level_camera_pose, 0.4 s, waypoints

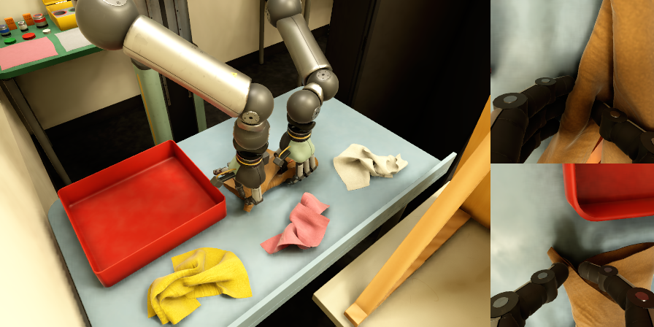R -10 670 554, -7 99 8, -59 -11 80, 8, tips 0 -13 145, 23 102 129, 0 14 146, -23 102 129. L 120 691 654, -3 100 4, -73 -5 68, 20, tips 0 25 144, 23 -7 148, 0 -13 146, -23 -18 146. Base. Camera 714, -1 70 71, 100 2 0
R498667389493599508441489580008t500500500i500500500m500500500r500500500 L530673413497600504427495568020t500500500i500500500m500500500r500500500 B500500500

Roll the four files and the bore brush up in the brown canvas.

R497668388494599508441489580000t500506500m500494500 L530673414497600504427495568006t500471488i500517491m500516494r500512496
